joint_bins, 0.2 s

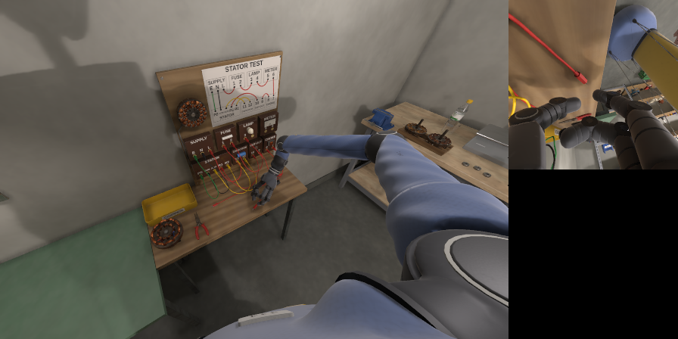R joints 64 46 -91 77 -65 32 -65, 690 -246 70, -33 63 -70, -94 -16 29, 1, tips 0 -32 170, 15 8 176, -15 -25 120. Torso joints 933. Base. Head -20 45. Camera 134 -35 931, 66 -23 -72, -34 -94 0

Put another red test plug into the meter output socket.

128 124 124 122 127 129 119 1 128 128 128 128 128 128 128 128 128 128 128 128 128 128 128
